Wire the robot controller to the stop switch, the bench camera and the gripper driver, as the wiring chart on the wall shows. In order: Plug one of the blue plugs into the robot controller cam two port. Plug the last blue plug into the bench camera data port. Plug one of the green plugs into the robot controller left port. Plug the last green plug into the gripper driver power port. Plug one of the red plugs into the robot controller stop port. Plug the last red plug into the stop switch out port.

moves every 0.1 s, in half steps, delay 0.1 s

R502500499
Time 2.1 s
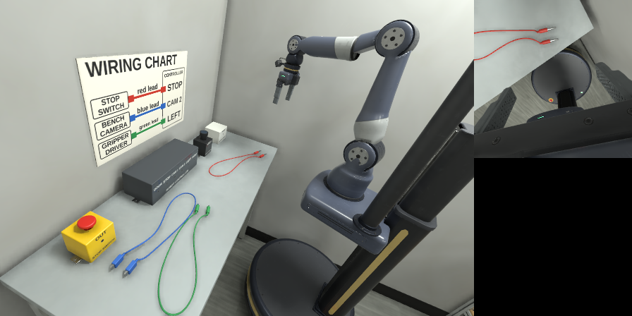C532 R566569495500600500563500578110e622492435

B500504500
B498515500
B497530500
R498498494 B496543500
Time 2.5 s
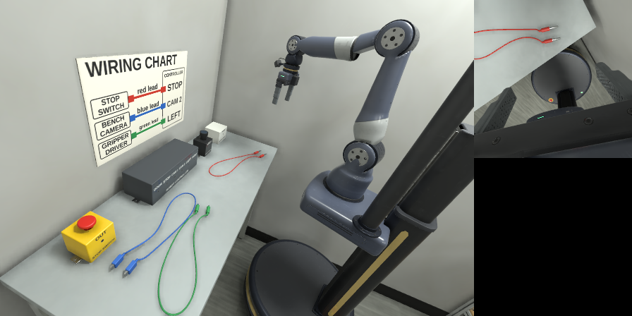C532 R565570492500600499563501578110e621492433

B495552500
B494557500
B494558499
B494555499
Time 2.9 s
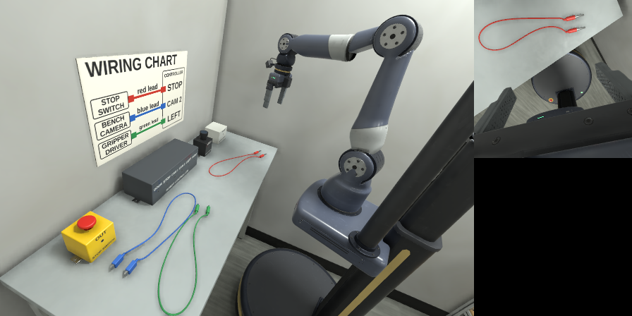C532 R551569472500600500563500578110e609492415

B495547500
B496536500
B498524500
hold
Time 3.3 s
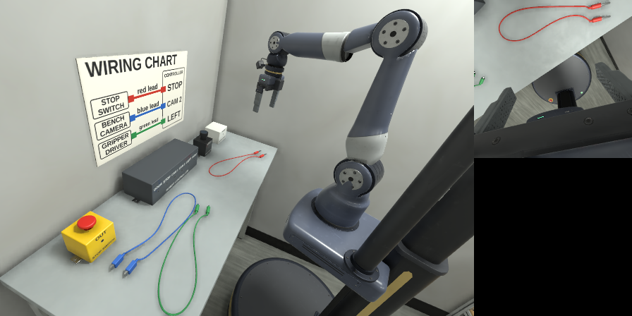C532 R541569456500600500563500577110e597492397

hold
hold
hold
R499500496500500500460
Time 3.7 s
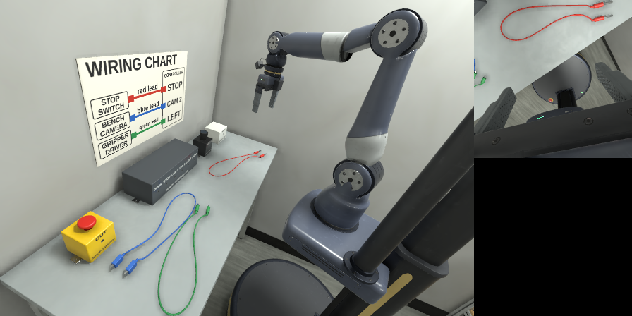C532 R541569455500600500563500577110e596492395

R496504491500496500460
R490510478502490499460
R477520457506482498460
R468530437505474496460
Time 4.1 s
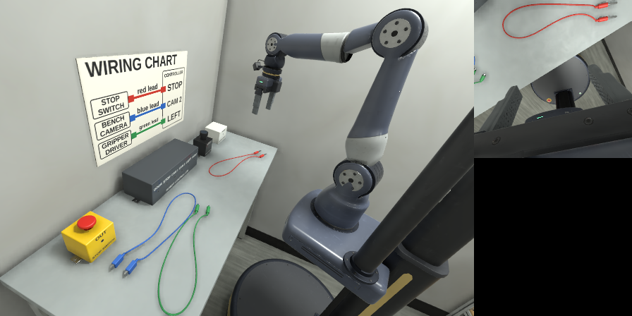C532 R538571452500600501559499581088e596492394

R460536423507468495460
R456538418507466497460
R456540416507464497460
R456540418507464497464
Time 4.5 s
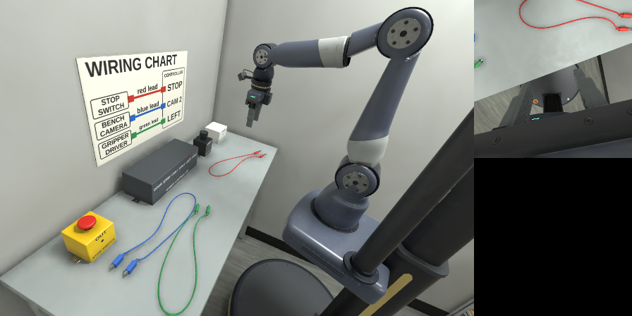C532 R529579435503600507538493592052e595491390

R456540416508466499500
R456540416506466500500
R456540416506464500500
R456540416508464499500
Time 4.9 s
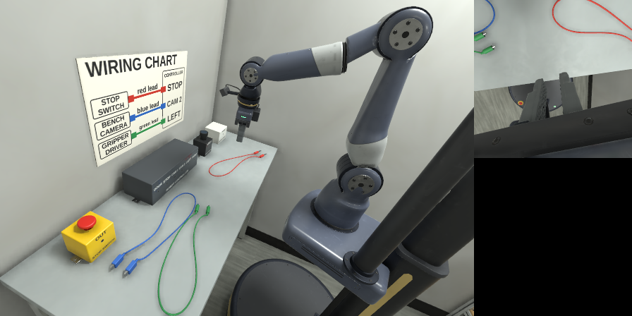C532 R519588417502599514513486598020e590492387

R455540414509464501500
R456542416507466502500
R456540418507466502500
R454540417507464502500
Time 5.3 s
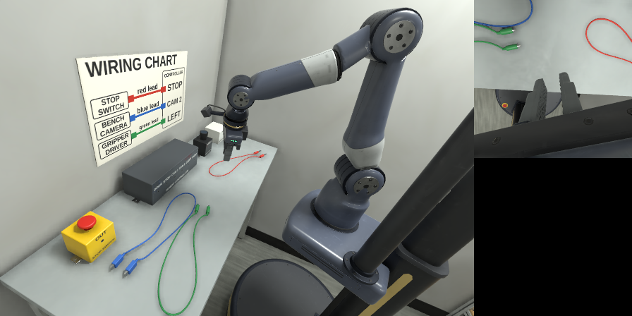C532 R509598399498598521486479597020e582494383

R454540417506464504500
R456540418506464504500
R460538421506466504500
R463534431506470504500
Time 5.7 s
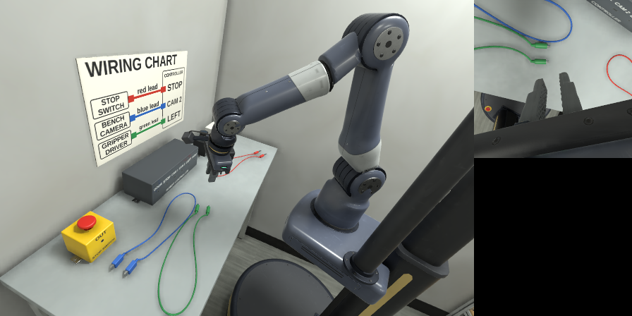C532 R499607381490596525461473588020e572498376

R473522450503478503500
R484514470501488502500
R493506488501494502500
hold
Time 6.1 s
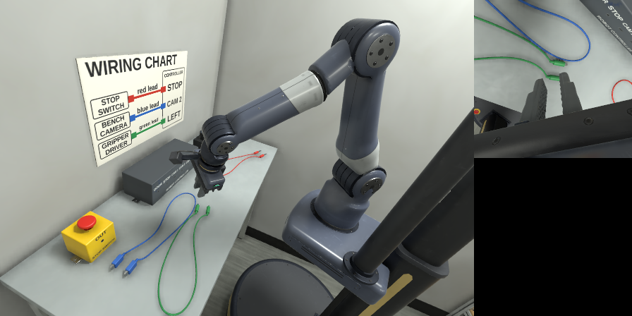C532 R493611371485595526450470581020e566502371

R503498501
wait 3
R503498503
hold
hold
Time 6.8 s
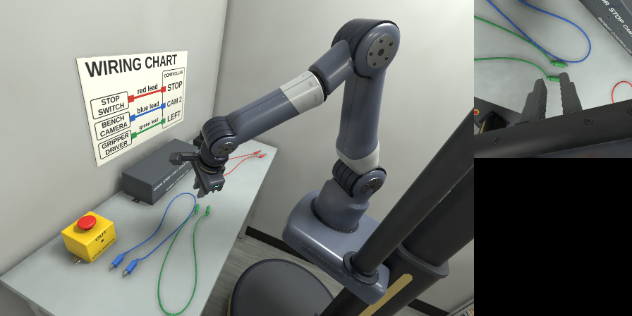C532 R493611371484595526450470581020e566502370

hold
R496502491501496502500
R490508478501490502500
R478516459503482503500
R469524441506474504500
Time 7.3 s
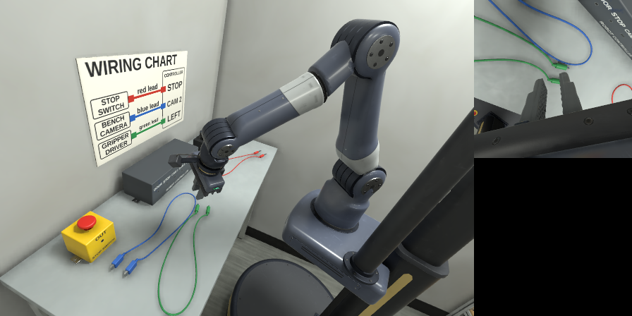C532 R492612369483595525447469579020e565502369

R462530429506470504500
R458534422506466504500
R457534420505466507500
R457534420505464509500
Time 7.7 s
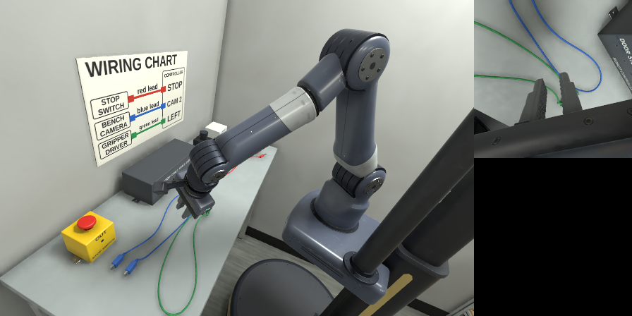C532 R484619354475593525432464564020e558508361

R457534420503464507500
R457534420503464507500
R459532426503468507500
R465530434503472507500
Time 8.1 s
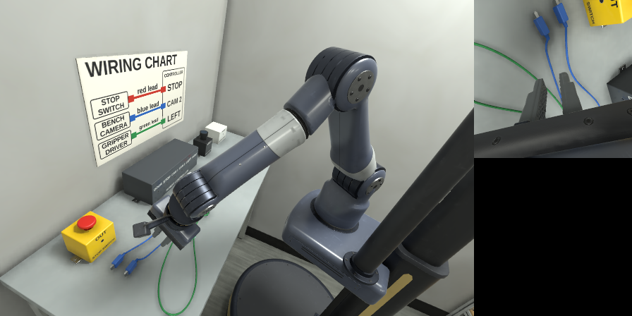C532 R473626336464591520420458543020e551517352

R477524455500480506500
R489520476500488504500
R496510491
hold
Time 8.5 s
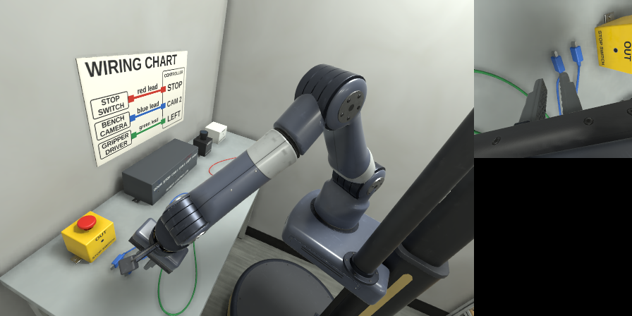C532 R468632326457589516416455530020e548523347

hold
hold
R496504506500498500500
R487512511
R478524515500496500500
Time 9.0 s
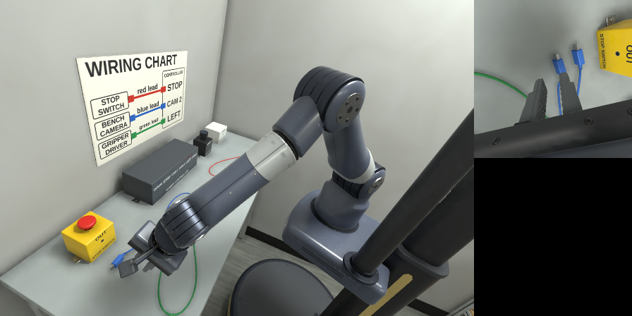C532 R467633326457589515416454529020e547524346

R472530517500496500500
R480528514
R491524505500498500500
R501518502
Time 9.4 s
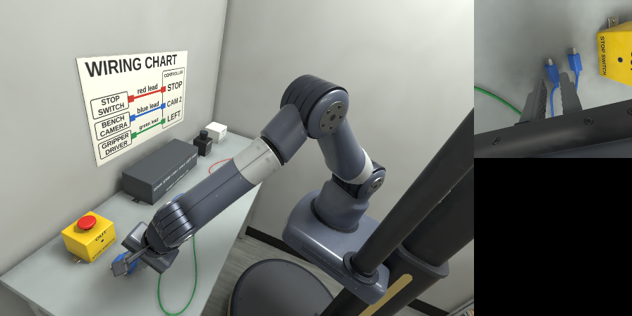C532 R462639329457589514415455527020e542529347

R501514502
R499506503
R494504502
R493504503
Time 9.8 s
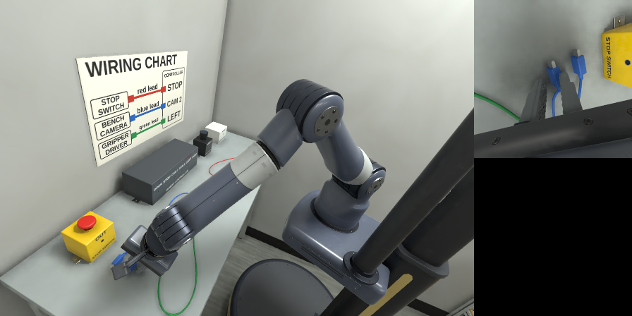C532 R461642329457589514415454526021e541531347

R493504503
R493506503
R495506504
R497506503
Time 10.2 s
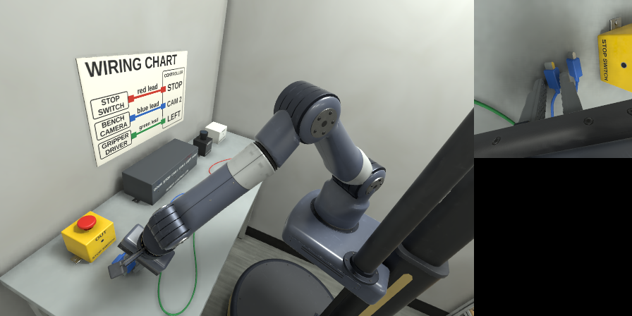C532 R459642329456589514415454526021e540532347

R499506503
hold
R499502503
hold
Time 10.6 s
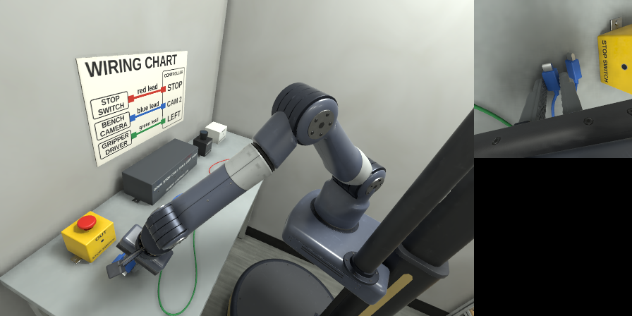C532 R458643330457589514415454526020e539533347

R499502503500500500494
hold
hold
hold
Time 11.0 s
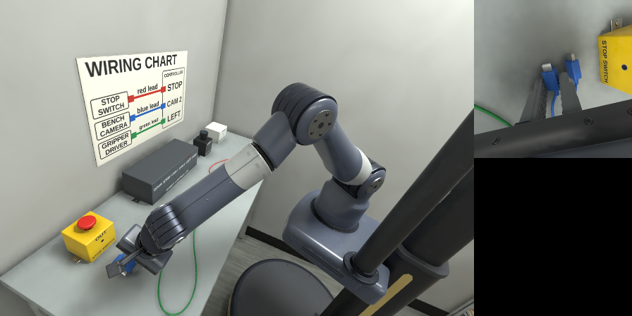C532 R458643330457589514415455526019e539533348

R501502502499500498500
R501502502496502489500
R501504502493502477500
R501506502491500471500
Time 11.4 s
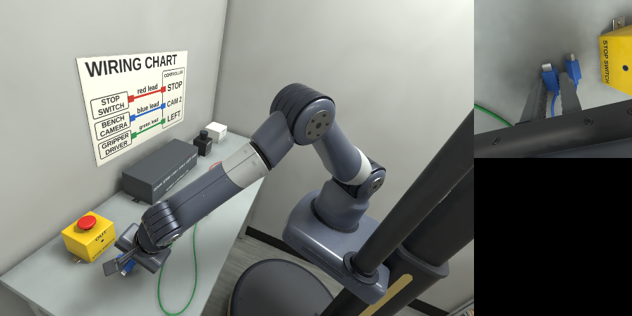C532 R458643330462592512412460528019e539533348

R501508502491500469500
R503512501491500469500
R503516501491500469500
R504518500491500469500
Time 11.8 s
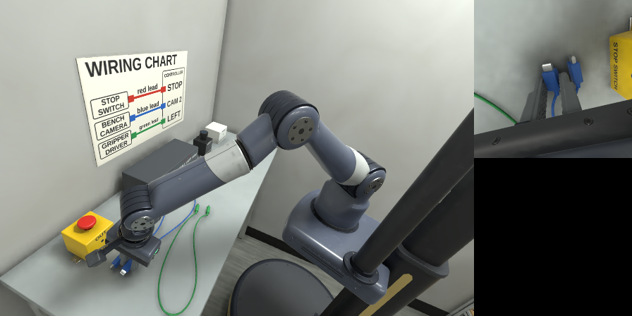C532 R458643330484599505406483529019e534539351

R504516500492500473500
R504508500494500483500
R504508500498500494491
R504508500500500500491
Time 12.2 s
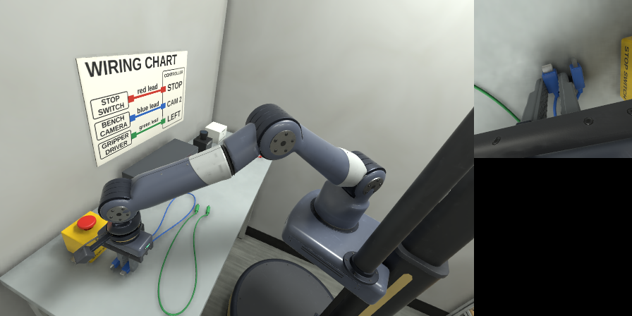C532 R458645330500600500404500529017e529547353

R504508500500500500491
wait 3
R504494500
R507480502
R509458512500506500500
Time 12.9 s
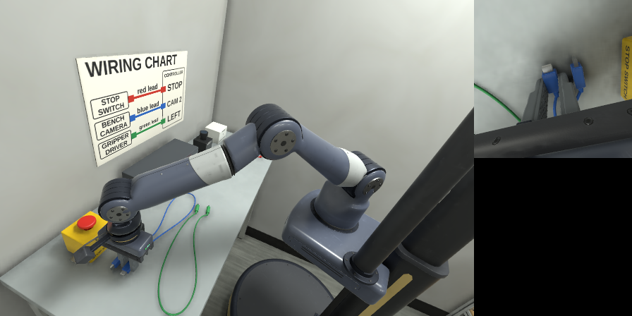C532 R458644330500600500404500529017e529547353

R512448527500516500500
R516456547500526500500
R520472563500532500500
R520480571500536500500
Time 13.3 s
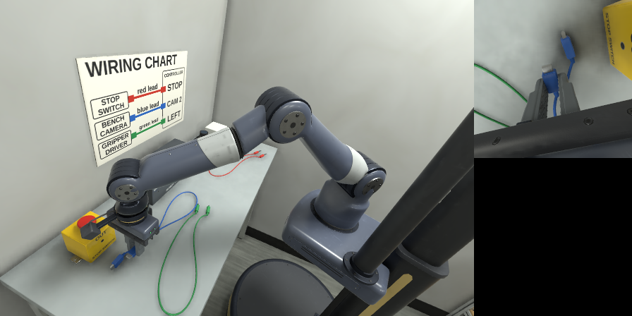C532 R461635337500600500410500543017e532538357

R520484571500536500500
R519486572500536500500
R519490572500538500500
R520492571500538500500
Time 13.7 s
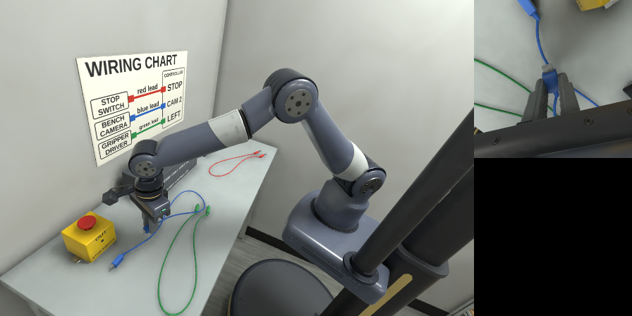C532 R465632353500600500425500566017e535530365

R520492571502538499500
R519494574502538499500
R519496574500536500500
R520498571500536500500
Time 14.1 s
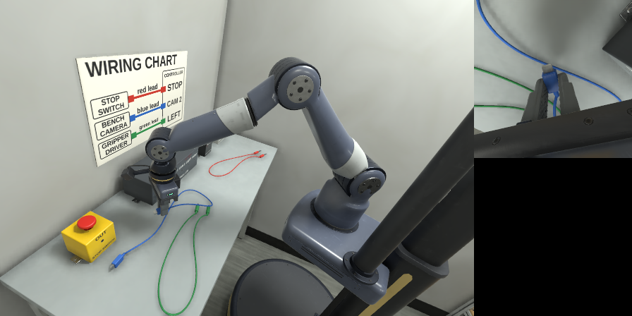C532 R469631368500600500447500585017e538525373

R520498571500538500500
R520498571500538500500
R520500571500536500500
R519500572500536500500
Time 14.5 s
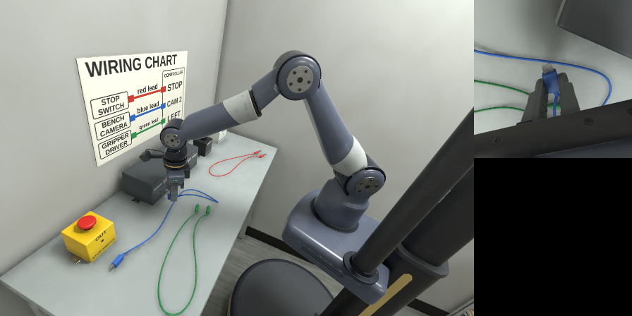C532 R473631384500600500473500596017e540522381

R519500572500538500500
R520500571500538500500
R520502571502536499500
R520504571502536499500
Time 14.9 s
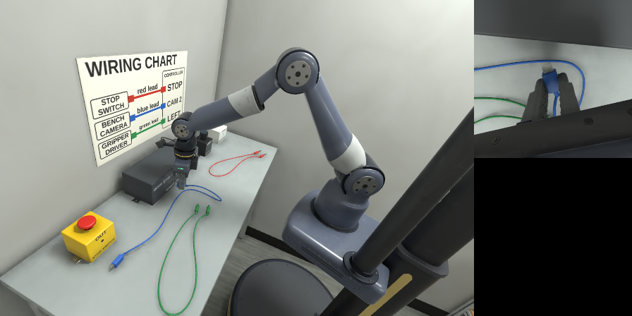C532 R477632400500600499501501600017e542520389

R519506572500536500500
R516508571500536500500
R509508565500532500500
R498508546503522501500
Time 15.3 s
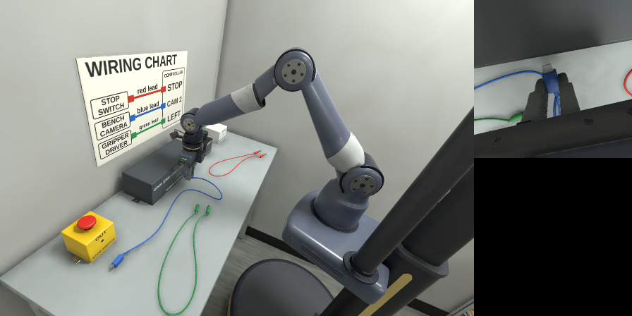C532 R480634415501600499528500596017e543521397

R491506527503512501500
R492504512
hold
hold
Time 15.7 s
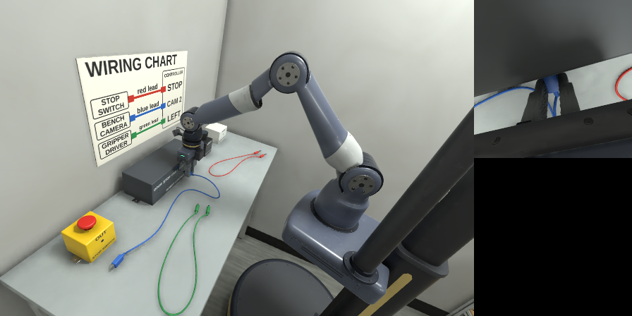C532 R478635420500600500535500593017e541524401

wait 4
R504498499
hold
hold
hold
R499498503498500501500
R495498504
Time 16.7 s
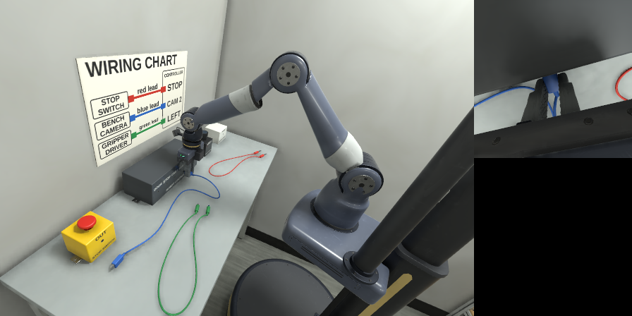C532 R479635420500600500535500594017e541524401

R493498505
R491498505
R488498507
R483498506
